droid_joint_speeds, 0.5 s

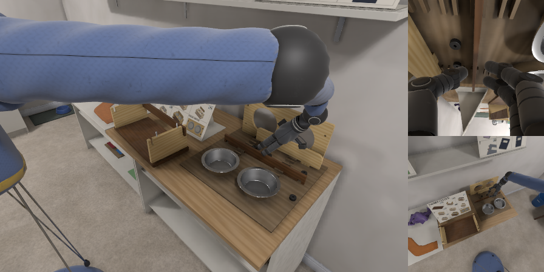R joints 91 57 -118 66 -48 43 -60, 858 -554 97, 11 56 -82, -98 19 0, 28, tips 0 -26 176, 15 24 178, -15 24 178. Torso joints 785. Base. Camera 55 -794 685, 68 48 -56, 57 -82 0

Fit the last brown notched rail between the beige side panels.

[-0.15, -0.06, 0.01, -0.05, 0.18, -0.03, 0.06, 0.82, 0.000, 0.000, 0.000, 0.000, 0.000, 0.000, 0.000, 0.000, 0.000, 0.001, 0.000, 0.000, 0.000]
